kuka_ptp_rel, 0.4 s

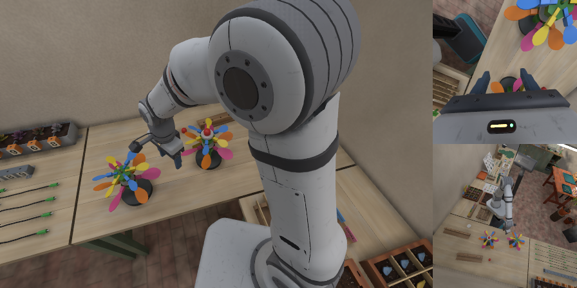R joints -56 20 116 4 44 -98, 305 387 249, -4 3 -100, 48 88 1, 68. Torso joints 598. Base. Head 11 53. Camera -4 165 801, 59 12 -80, 20 -98 0

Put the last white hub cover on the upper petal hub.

PTP_REL {A1 10.40, A2 -3.73, A3 8.78, A4 -8.44, A5 -5.13, A6 10.80}
